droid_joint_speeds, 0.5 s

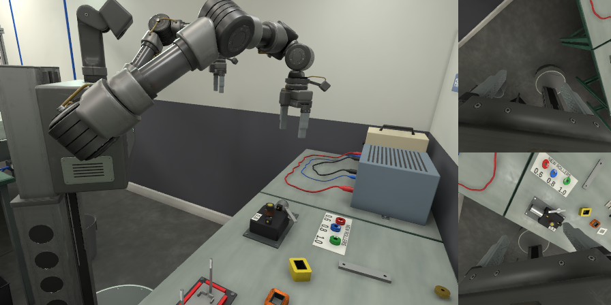R joints 130 1 -134 60 -77 55 139, 617 -154 301, 0 0 -100, 0 -100 0, 110. L joints 152 27 -146 83 -84 53 121, 505 384 379, 0 0 -100, 0 -100 0, 110. Torso joints 647. Base. Camera 221 -856 466, 26 92 -30, 96 -26 4

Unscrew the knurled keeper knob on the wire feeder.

[0.01, 0.00, 0.02, 0.03, -0.01, -0.02, 0.02, 0.00, 0.02, 0.02, 0.00, 0.02, 0.00, -0.01, 0.01, 0.00, 0.000, 0.238, -0.030, -0.522]
